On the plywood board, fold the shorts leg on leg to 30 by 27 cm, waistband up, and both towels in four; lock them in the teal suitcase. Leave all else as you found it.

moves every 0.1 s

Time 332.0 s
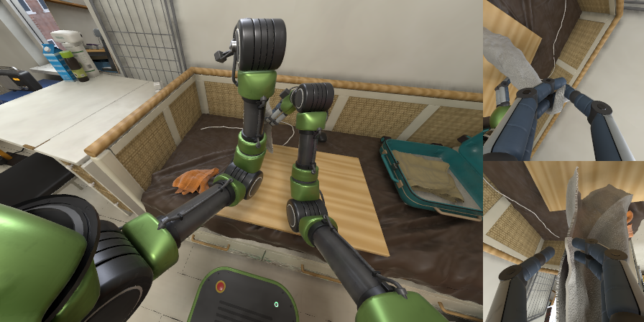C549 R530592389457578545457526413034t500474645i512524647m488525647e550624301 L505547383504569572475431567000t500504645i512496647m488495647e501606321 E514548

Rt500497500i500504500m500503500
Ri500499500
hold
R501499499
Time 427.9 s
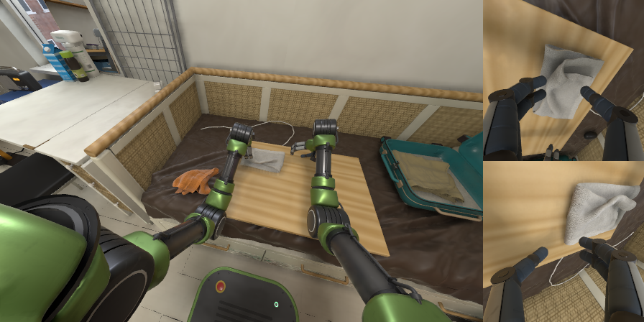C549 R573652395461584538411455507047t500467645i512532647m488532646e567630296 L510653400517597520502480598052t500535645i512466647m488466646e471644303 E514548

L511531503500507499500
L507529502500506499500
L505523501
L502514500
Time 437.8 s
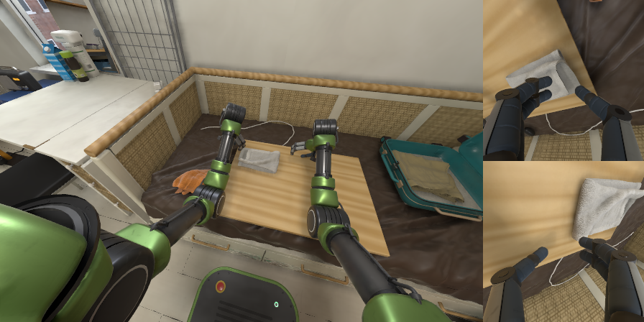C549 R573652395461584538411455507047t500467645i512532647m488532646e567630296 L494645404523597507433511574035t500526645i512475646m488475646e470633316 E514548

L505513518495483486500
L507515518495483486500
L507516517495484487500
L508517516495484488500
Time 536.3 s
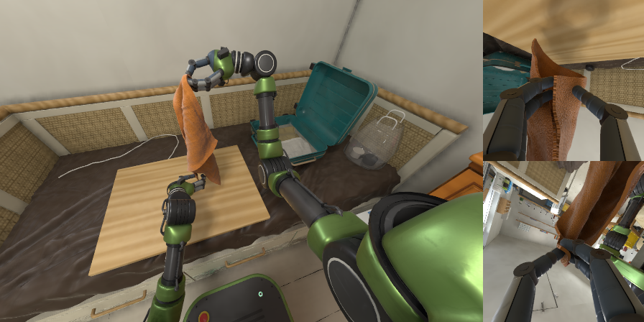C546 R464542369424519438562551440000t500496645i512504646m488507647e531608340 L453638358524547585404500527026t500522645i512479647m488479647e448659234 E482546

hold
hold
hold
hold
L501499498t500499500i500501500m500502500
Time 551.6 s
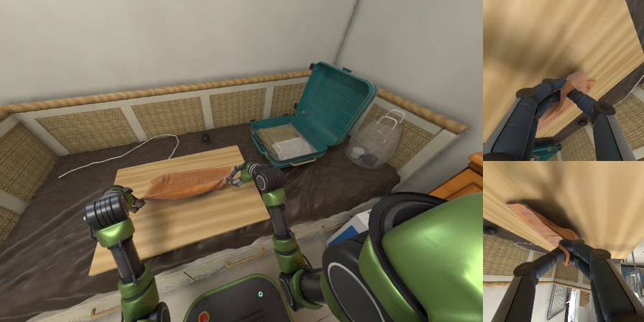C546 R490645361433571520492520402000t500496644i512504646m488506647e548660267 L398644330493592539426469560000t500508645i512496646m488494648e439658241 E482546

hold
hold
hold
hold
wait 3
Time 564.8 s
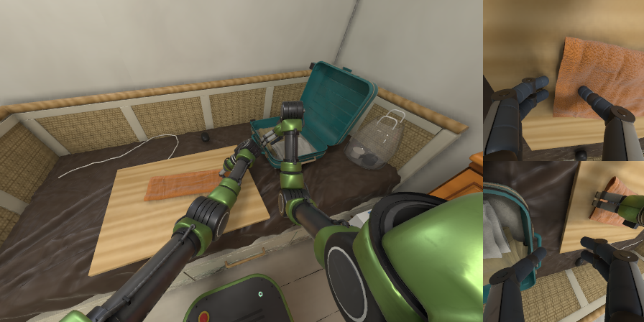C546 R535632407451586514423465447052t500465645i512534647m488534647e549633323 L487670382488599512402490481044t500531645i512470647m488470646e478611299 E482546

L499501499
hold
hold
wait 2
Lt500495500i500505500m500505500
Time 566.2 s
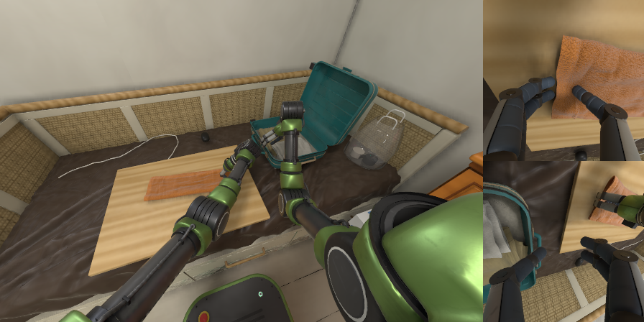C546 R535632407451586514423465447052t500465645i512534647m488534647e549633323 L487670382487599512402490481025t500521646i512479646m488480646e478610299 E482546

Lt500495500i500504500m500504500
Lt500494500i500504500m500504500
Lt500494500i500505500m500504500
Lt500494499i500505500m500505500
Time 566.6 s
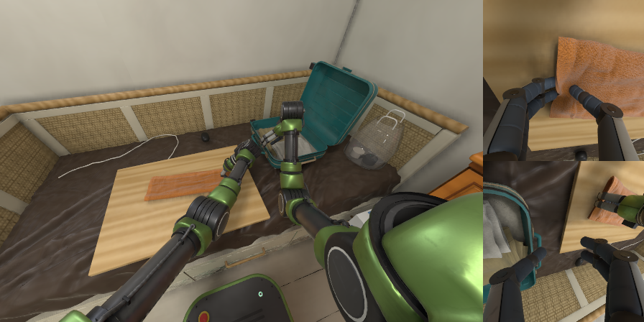C546 R535632407451586514423465447052t500465645i512534647m488534647e549633323 L487670382487599512402490481016t500517646i512483646m488484646e478610299 E482546

Lt500494499i500505500m500505500
Lt500494499i500505500m500505500
Lt500494500i500506500m500505500
Lt500499500i500506500m500506500
Li500507499m500506499
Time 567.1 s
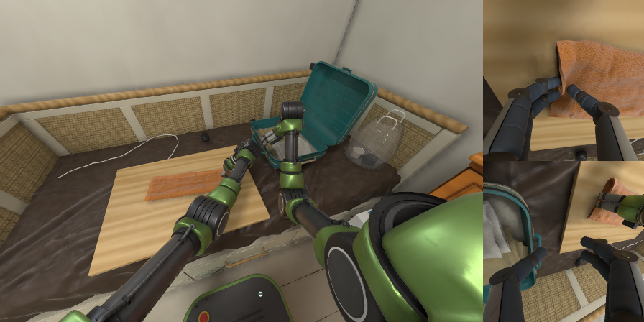C546 R535632407451586514423465447052t500465645i512534647m488534647e549633323 L487670382487599512402490481010t500514647i512487648m488488648e478610299 E482546

Li500508499m500507499
Li500508499m500507499
Li500508499m500507499
Li500509499m500508499
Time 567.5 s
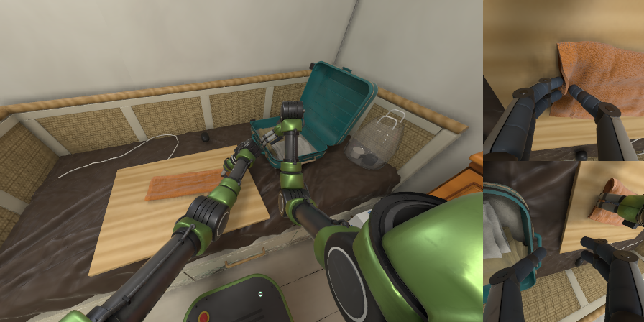C546 R535632407451586514423465447052t500465645i512534647m488534647e549633323 L487670382488599512402490481009t500517647i512491649m488491648e478610299 E482546

Li500505498m500508498
Lt500484494i500512494m500511495
Lt500474487i500519489m500518490
Lt500468481i500523486m500523486
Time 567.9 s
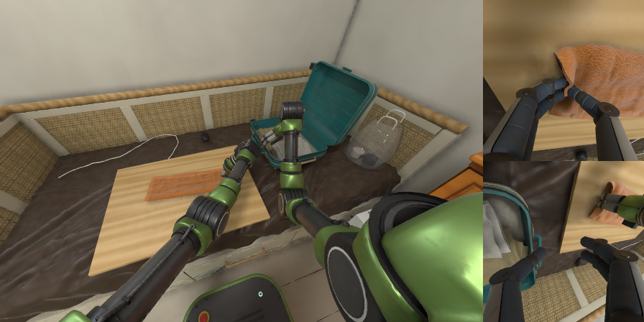C546 R535632407451586514423465447052t500465645i512534647m488534647e549633323 L487670382487599512402490481000t500512645i512497646m488496647e478610299 E482546

Lt500471483i500522488
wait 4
L499500498
hold
hold
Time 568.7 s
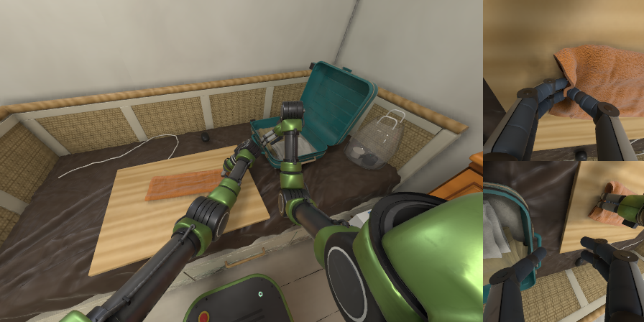C546 R535632407451586514423465447052t500465645i512534647m488534647e549633323 L487670382488599512402490481000t500511645i512498646m488497646e477611299 E482546

L500500499
L500501499
hold
hold
hold
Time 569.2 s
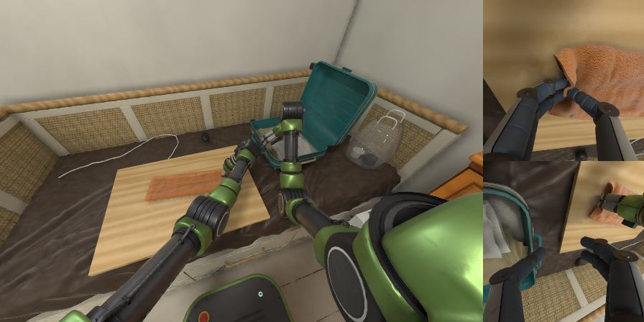C546 R535632407451586514423465447052t500465645i512534647m488534647e549633323 L487671382487598512402490481000t500511645i512498646m488497646e478610299 E482546

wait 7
L497496499501501498500
L495492498503502496500
L492486497504502494500
L490482497505502492500
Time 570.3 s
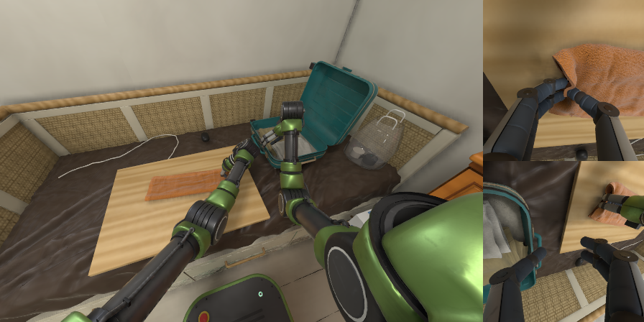C546 R535632407451586514423465447052t500465645i512534647m488534647e549633323 L486669382491599514402493482000t500511645i512498646m488497646e476615297 E482546

L489479496506502491500i500521488
L489478496506503491500
L489478496506503491500
L489479496506503491500
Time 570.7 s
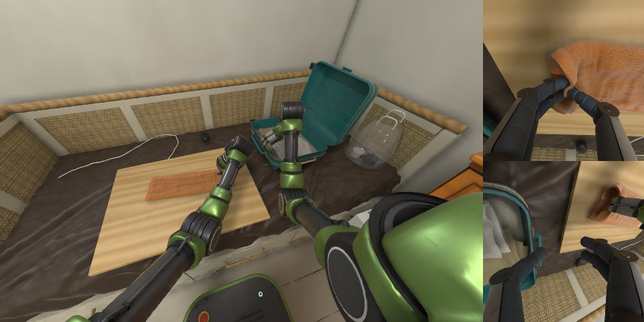C546 R535631407451586514423465447052t500465645i512534647m488534647e549633323 L483662381501598520401504485000t500511645i512498646m488497646e471624292 E482546

L490481497506502492500
L492484497505502493500
L495489498
hold
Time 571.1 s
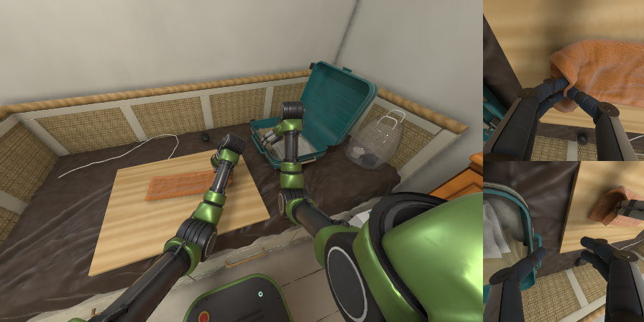C546 R535632407451586514423465447052t500465645i512534647m488534647e549633323 L481657380509596526402513487000t500511644i512498646m488497646e467628290 E482546

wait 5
L500499500
hold
hold
hold
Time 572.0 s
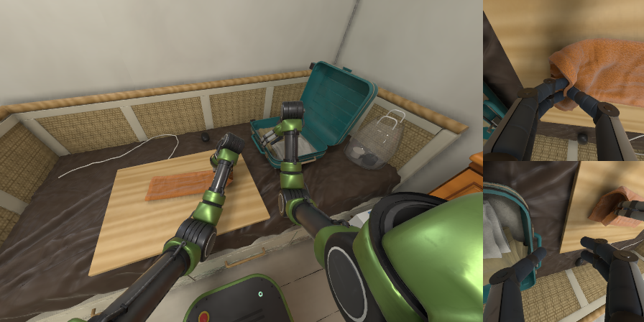C546 R535632407451586514423465447052t500465645i512534647m488534647e549633323 L481657381510596526402513488000t500511644i512498646m488497646e467628290 E482546

L502504500499500501500
L506508500498499503500
L510514501497498505500
L512517502496497507500
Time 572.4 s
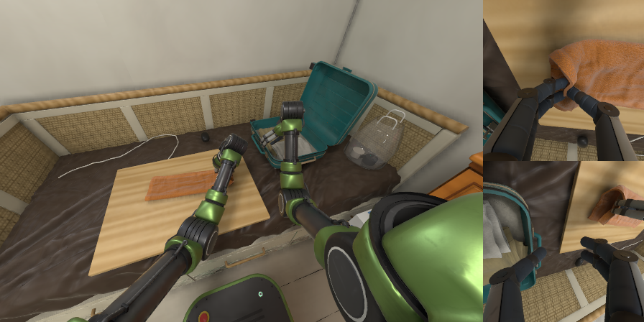C546 R535632407451586514423465447052t500465645i512534647m488534647e549633323 L483660381506597524401510486000t500511644i512498646m488497646e469626291 E482546

L513519502495497508500
L514519502495497508500
L512518502496497508500
L511515501496498506500
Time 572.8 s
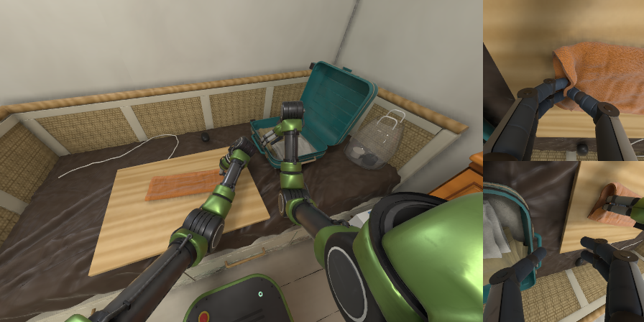C546 R535632407451586514423465447052t500465645i512534647m488534647e549633323 L486665382498598519401501483000t500511645i512498646m488497646e473620294 E482546

L507509500
L503504499499499502500
hold
hold
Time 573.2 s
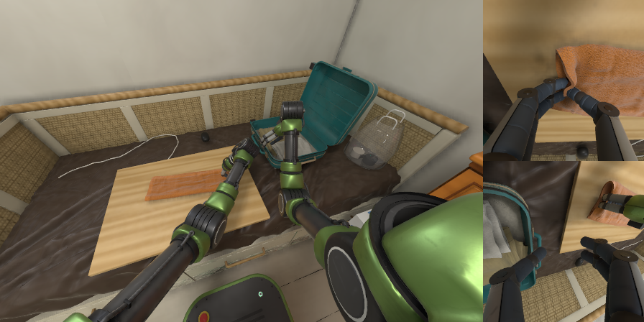C546 R535632407451586514423465447052t500465645i512534647m488534647e549633323 L488668382494598517402497481000t500511645i512498646m488497646e475617296 E482546

hold
Lt500473484i500520488m500521488
Lt500482490i500511493m500512493
Lt500500498i500492499m500493499
Lt500514501i500479501m500480501
Lt500517502i500477501m500478501
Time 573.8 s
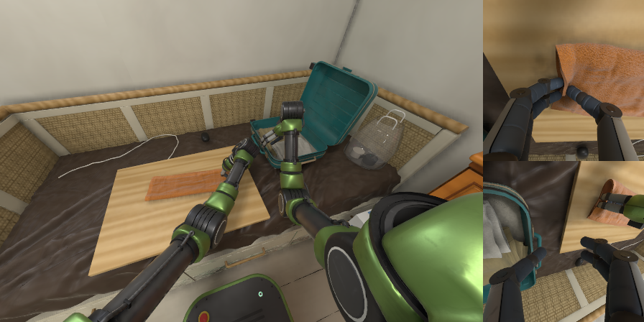C546 R535632407451586514423465447052t500465645i512534647m488534647e549633323 L488668382494598517402497481005t500513644i512491645m488490646e476617296 E482546

Lt500516502m500482501
Lt500507501i500492500m500492500
Lt500501500i500498500m500498500
hold
L500498500
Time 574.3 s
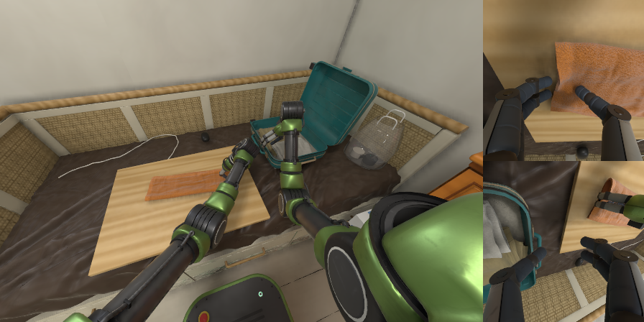C546 R535632407451586514423465447052t500465645i512534647m488534647e549633323 L488668382494598517402497481035t500527646i512475647m488474647e476617296 E482546

hold
L501497500
L502497499
L502495499
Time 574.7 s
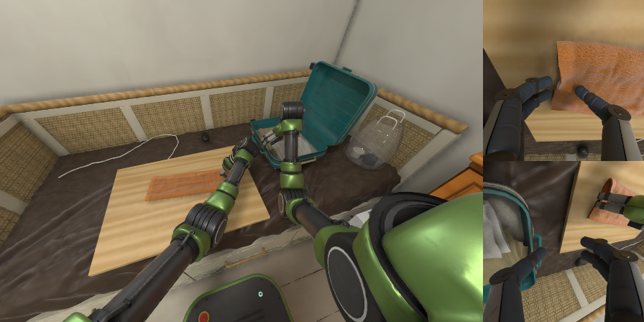C546 R535632407451586514423465447052t500465645i512534647m488534647e549633323 L488667382494598517402497481035t500526646i512475647m488474647e476616296 E482546

L502494499
hold
hold
hold
hold
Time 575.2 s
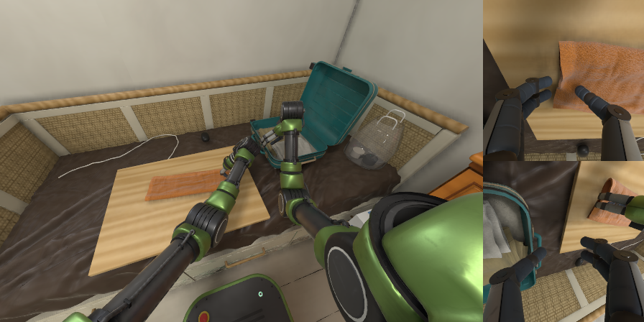C546 R535632407451586514423465447052t500465645i512534647m488534647e549633323 L489666382494598517402497481035t500526646i512475647m488474647e476616296 E482546

L495493499504504496500t500505500i500495500m500496500
L491487499509507492500
L486482498513509488500i500496500m500496500
L486481497514509488500
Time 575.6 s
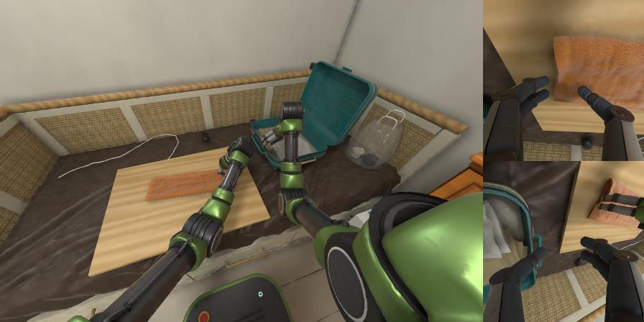C546 R535632407451586514423465447052t500465645i512534647m488534647e549633323 L486663382504597526401507488044t500531646i512470647m488471647e473623292 E482546

L489486497510507491500
hold
hold
hold
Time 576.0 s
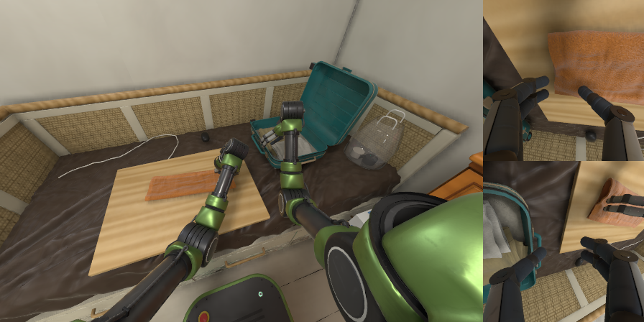C546 R535632407451586514423465447052t500465645i512534647m488534647e549633323 L485660382511594532401513494044t500531646i512470647m488470647e468630288 E482546

hold
L499498499
L498498499 B500499500
L497499498 B500498500
L496499497 B500496500
L494499497 B500494500
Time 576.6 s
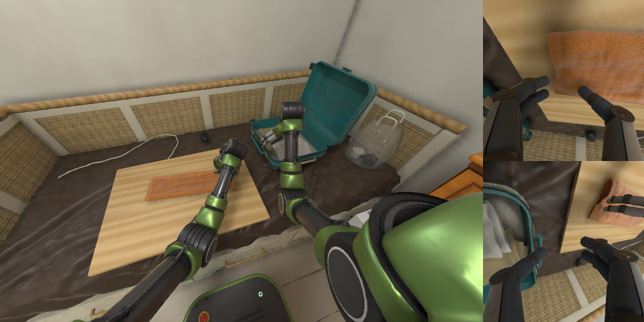C546 R536632407451586514423465447052t500465645i512534647m488534647e550633323 L484660382511594532401513494044t500531646i512470647m488470647e468630287 E482546

L492499496 B501493500
L490499496 B501491500
L488500495 B501490500
L487499494 B500489500
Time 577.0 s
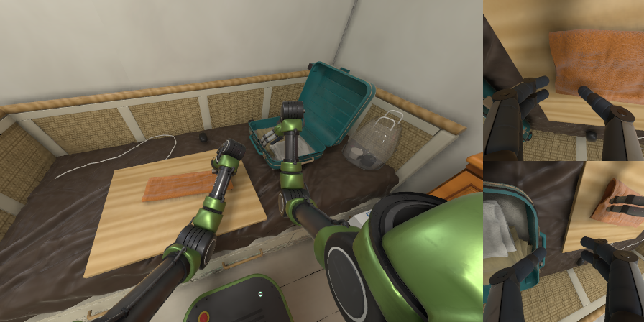C546 R538633409451586515422465447052t500465645i512534647m488534647e552634325 L484661384511594532401513495044t500531646i512470647m488470647e469633289 E482546

L485499493 B501488500
L483499493 B501486500
L482499493 B501485501
L482500492 B501484501
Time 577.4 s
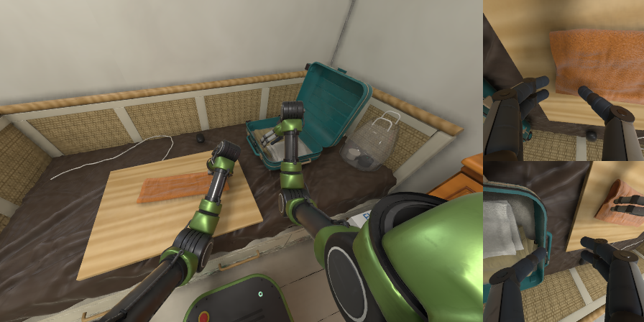C546 R535630407451586514423465447052t500465645i512534647m488534647e549631323 L476658379511594532401513494044t500531646i512470647m488470647e464633284 E482546

L481499491 B501484500
L480499491 B501484500
L480500491 B501483500
L479500491 B501482500
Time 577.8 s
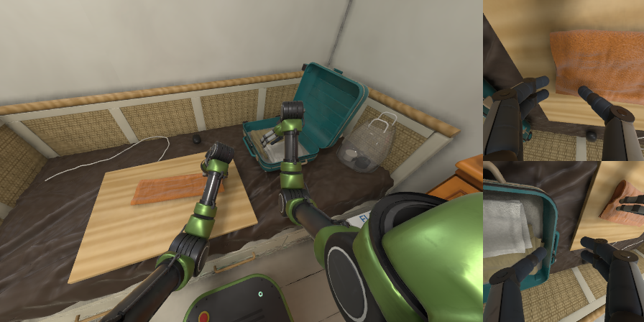C546 R534631410451586515423465447052t500465645i512534647m488534647e548632327 L469660380511594532401513494044t500531646i512470647m488470647e459637286 E482546

L479499492 B501482500
L479499491 B501483500
L479499491 B501483500
L480499491 B501484500
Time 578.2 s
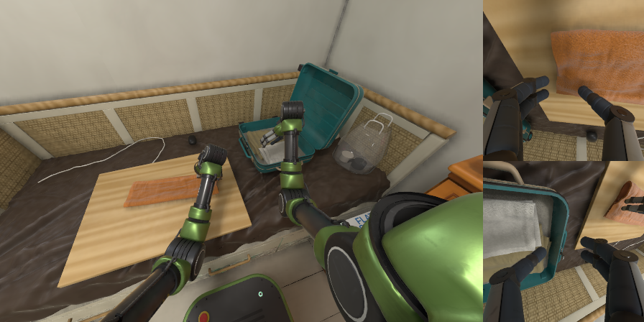C546 R537634403451586515422465448052t500465645i512534647m488534647e550636319 L465663371511594532401513495044t500531646i512470647m488470647e458642277 E482546

L480499492 B501484501
L482499492 B501485501
L482499493 B501486500
L483499493 B500487500
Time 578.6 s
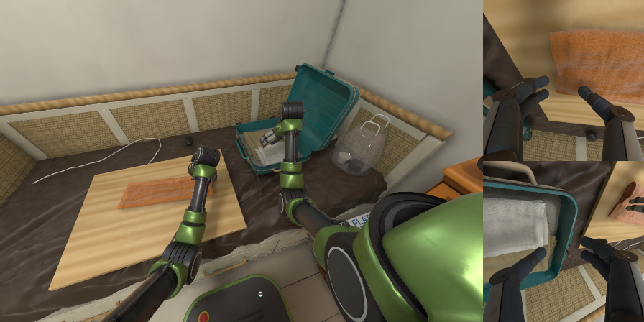C546 R536632414451586514423465447052t500465645i512534647m488534647e550633330 L459661378511594532401513494044t500531646i512470647m488470647e456642285 E482546

L484500493 B500488500
L486500493 B500489500
L488499495 B501490500
R499499499 L489499496 B501492500
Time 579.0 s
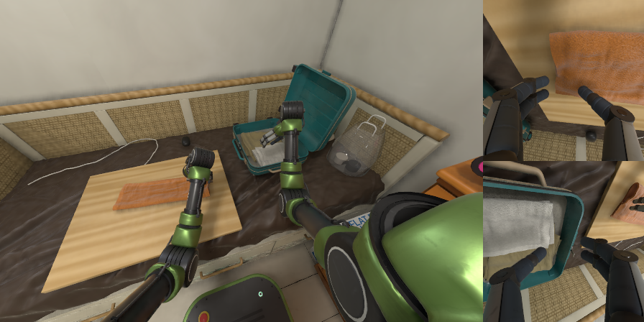C546 R535634408451586514423465446052t500465645i512534647m488534647e550635325 L453662371510594532401513493044t500531646i512470647m488470647e454645277 E482546

L491499496 B501493500
L493499496 B500495500
L495499497 B500496500
hold
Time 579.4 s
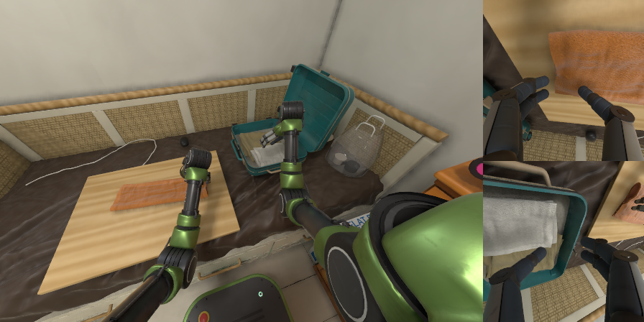C547 R534632405451586514423465447052t500465645i512534647m488534647e548633321 L450660367511594532401513494044t500531646i512470647m488470647e451644274 E482546

L498500499
L499500499
hold
hold
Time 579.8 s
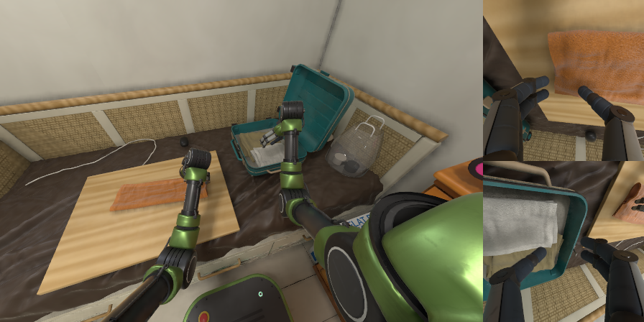C547 R534632405451586514423465447052t500465645i512534647m488534647e548633322 L449661367511594532401513494044t500531646i512470647m488470647e451644274 E482546

hold
R500498499
R499495499e500495500 L499500499e499496499
R499490499e500490500 Le499493497
R499484499e500485500 Le499488495
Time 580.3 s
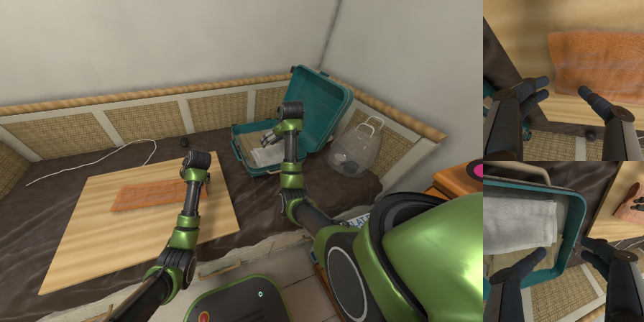C547 R534633404451586515422465448052t500465645i512534647m488534647e547635320 L449663367511594531401513495044t500531646i512470647m488470647e449646274 E482546

R500480499e500481500 L500500499e499485494
R500477499e500477500 Le499482493
R500475499e500475500 Le499480492
R499474499e500474500 Le499479492
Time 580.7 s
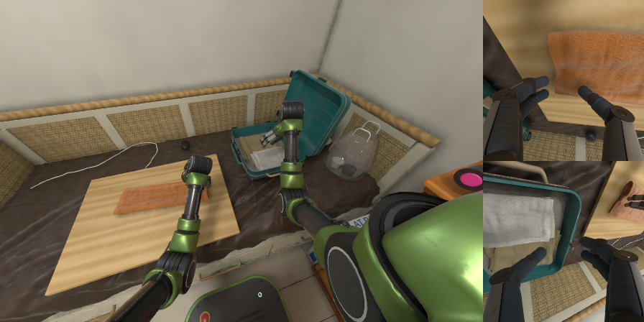C546 R534631408451586514423465447052t500465645i512534647m488534647e548633324 L449668370511594532401513494044t500531646i512470647m488470647e450646274 E482546

R499474499e500475500 Le499479493
R499476499e500476500 Le499481494
R500479499e500480501 L499499499e499483495
R500483499e500484501 Le499486497
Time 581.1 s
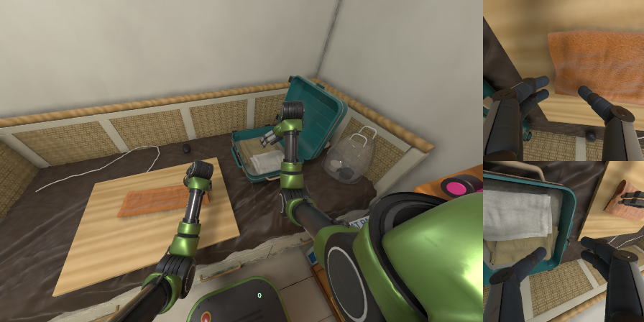C546 R535632408451586515423465447052t500465645i512534647m488534647e549634324 L451677370511594532401513494044t500531646i512470647m488470647e451648272 E482546

R500488499e500489501
hold
hold
hold
L504501502497498503500
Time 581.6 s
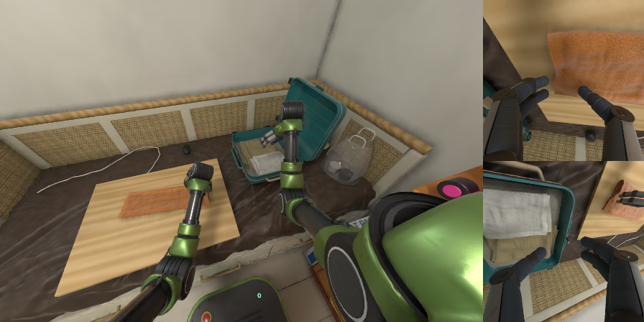C546 R535634409451586515423465447052t500465645i512534647m488534647e549635326 L450680372511594532401513494044t500531646i512470647m488470647e450650273 E482546

L508505504493497506500
L511510507489495509500
L512514507487493511500
L509516507486493512500
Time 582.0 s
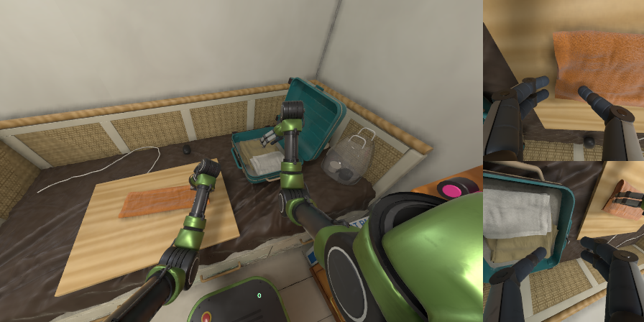C546 R535634409451586515423465447052t500465645i512534647m488534647e549635326 L453683373502597523401504489044t500531646i512470647m488470647e454645279 E482546

L506516505485493512500
L502516503486495510500
L500514501488496508500
hold
